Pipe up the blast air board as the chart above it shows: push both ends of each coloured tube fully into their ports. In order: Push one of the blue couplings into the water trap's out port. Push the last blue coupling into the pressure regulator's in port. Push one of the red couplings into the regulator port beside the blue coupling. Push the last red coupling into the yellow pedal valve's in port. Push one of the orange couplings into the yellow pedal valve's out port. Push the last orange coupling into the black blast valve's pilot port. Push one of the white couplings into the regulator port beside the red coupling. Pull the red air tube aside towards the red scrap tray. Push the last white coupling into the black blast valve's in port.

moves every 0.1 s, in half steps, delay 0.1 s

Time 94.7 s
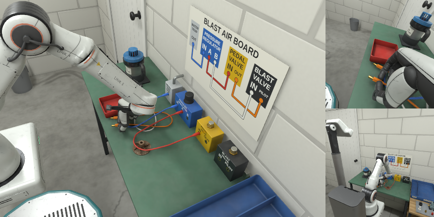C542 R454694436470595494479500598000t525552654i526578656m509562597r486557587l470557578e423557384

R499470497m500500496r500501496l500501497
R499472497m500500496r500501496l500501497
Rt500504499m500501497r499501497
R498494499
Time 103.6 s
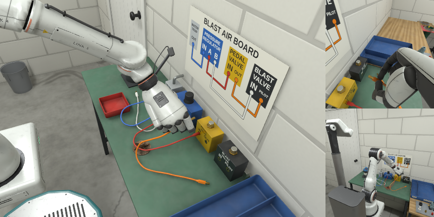C542 R523649393538589524542506409000t526552655i527578657m509565588r486561579l468560572e397540373

R527598514496498511500
R526596516496498511500
R525594518497498509500
R527590519497498508500
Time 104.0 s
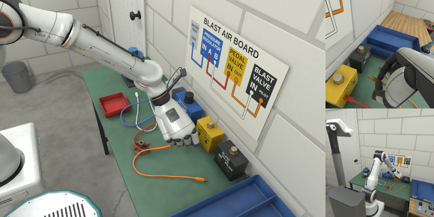C542 R529671396529593521542507410000t526552655i527578657m509565588r486561579l468560572e414550380

R525574518496498505500
R519550513
R508520507
hold
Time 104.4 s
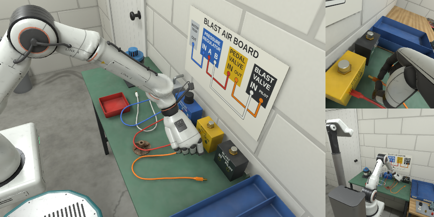C542 R534688400524595519543507410000t526552655i527578657m509565588r486561579l468560572e426561385

Rt500508496i500493496
R498498499t500505497i500495497
R502500501t500503498i500497498m500499501
R511498504499498504500r500500501l501499501
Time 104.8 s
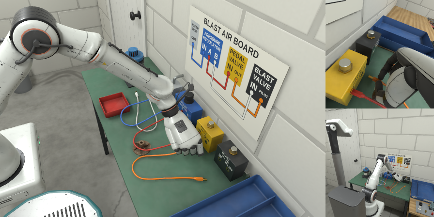C542 R534688400524595519543507410000t526552655i526578657m509565588r486561579l468560572e426561386

R516498508497496508500
R514500507497498508500m500500501
R511498506498498506500
R508498503
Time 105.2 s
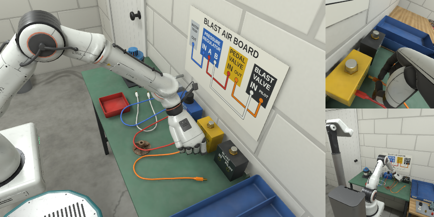C542 R537688401520596518544507410000t526552654i526578656m509564589r486561580l469559573e428564387

R508498503
R506498502
R506496502500500500500
R504496501496498505500
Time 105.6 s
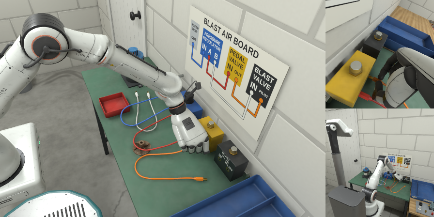C542 R539688402519597517544507411000t526552654i526578656m509564590r486561580l469559573e430565387

R504496501495498507500
hold
hold
R500496500
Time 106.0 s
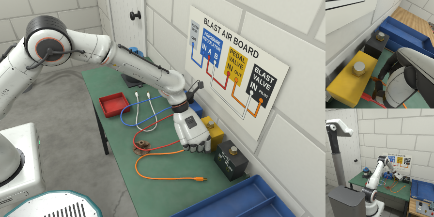C542 R540688403515598515545507411000t526552654i526578656m509564590r486561580l469559573e431567388

R502496501t500503499m500500501r500499501l501500501
R502498501i500498499m500499503r500499502l501499502
Rt500502499m500499504r500499503l501499503
hold
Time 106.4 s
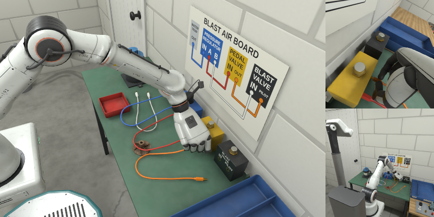C542 R540688403515598515545507411000t525552655i526578656m509563591r486560581l469558574e431567388

hold
R500498500t501509496i502491496m500500502r500499502l501500502
R502498501t503519490i504482489r500499501l501500501
R503498503t504529482i506473481m500500499r500500499l501500499
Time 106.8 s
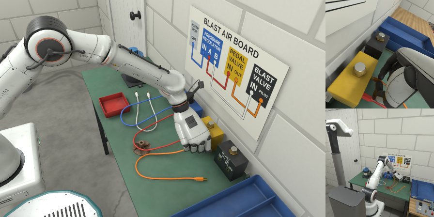C542 R540688403515598515545507411000t525552654i526578656m509562595r486559585l469558577e431567388

R507498505t505531481i507472480m500501497r500501497l500501497
R512498509t505531481i507471480m500501496r500501496
R515498512502498501500m500501497l500501498
R515500512505500504500i507471479m500500498r499501498l500501498
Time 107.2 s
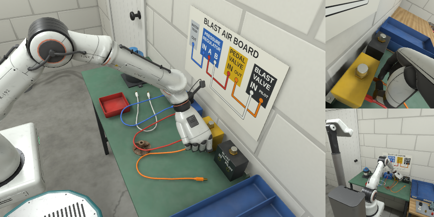C542 R542688404515598515545507411000t525553655i526578657m510563591r486560581l469559574e432568388

R517498511509498503500m500500498r499501498
R517496513513498505500
R514494514513498505500
R511500510512498507500
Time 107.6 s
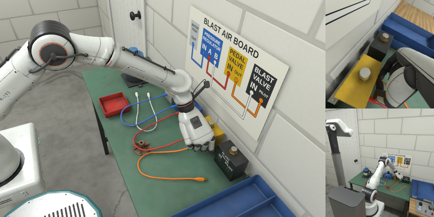C542 R543688405512597522544515411000t523553654i526578657m510564589r485561580l469559572e433570387

R511500510512496507500
R514500509513496505500
R514498507513498505500
R514496509
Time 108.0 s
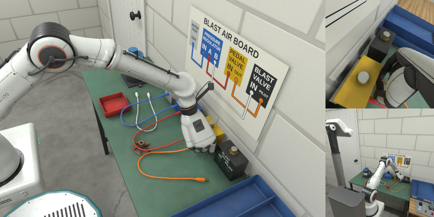C542 R543688405508595531543525413000t522553655i526578656m510564589r485561579l469559572e434570384

R512496513
hold
hold
R506498507t506527483i506473482m500501499r500501499l500500499
R498498499t506523486i505477485m500501498r500502498l500501498
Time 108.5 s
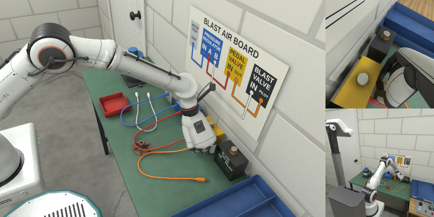C542 R543688405507594533542527414000t522553655i526578657m510564589r485561579l468559572e435570383

R494500498t505519489i504481488m500501497r500501497l500501498
R494500498t504515492i503484491m500501497r500501497l500501498
R494498498t503511494i502489494m500501497r499501497l500501498
Rt502506497i501493497r499502498
